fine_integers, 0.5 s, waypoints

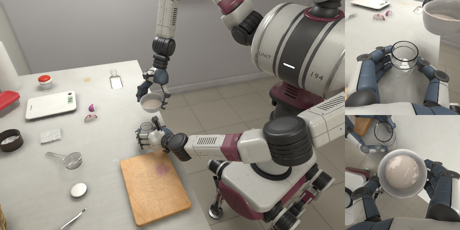R 423 -410 106, 38 12 -92, 36 -93 2, 89, tips 0 -54 145, 23 53 147, 0 53 147, -23 43 147. L 514 -327 38, 0 -91 -41, -100 0 0, 51, tips 0 37 145, 23 -27 147, 0 -32 147, -23 -32 147. Camera 875 279 706, -49 -60 -64, -78 63 0
42272,-40954,10647,-29729,-5611,-6250,8927,0,-5387,14489,2303,5280,14656,0,5310,14667,-2303,4339,14669,51372,-32704,3814,15086,-15111,9804,5120,0,3691,14465,2303,-2666,14656,0,-3199,14671,-2303,-3200,14658

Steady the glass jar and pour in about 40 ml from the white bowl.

42777,-37929,11334,-29174,-7701,-5337,7420,0,-3689,14531,2303,4101,14676,0,4130,14689,-2303,3111,14580,51398,-32683,3821,15087,-15103,9807,3673,0,1984,14136,2303,-1708,14445,0,-2370,14475,-2303,-2231,14526
